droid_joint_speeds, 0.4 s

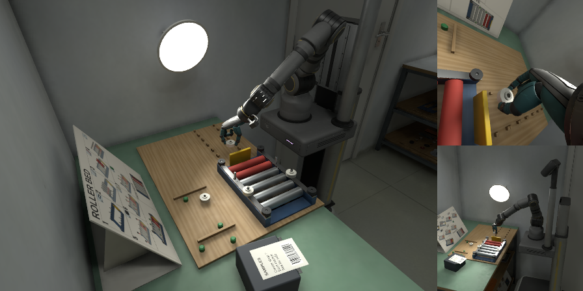R joints -91 27 -72 127 -17 31 84, 429 68 99, 0 0 -100, 70 -72 0, 17, tips 12 19 104, 13 59 105, 5 38 53. Torso joints 477. Base. Camera 851 795 647, -38 -74 -55, -88 48 -4

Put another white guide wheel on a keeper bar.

[-0.78, -0.02, -0.08, -0.10, 0.07, 0.61, 0.55, 0.97, 0.000, 0.000, 0.000, 0.000, 0.000, 0.000, 0.000, 0.000, 0.000, 0.000, 0.000, 0.000, 0.000]
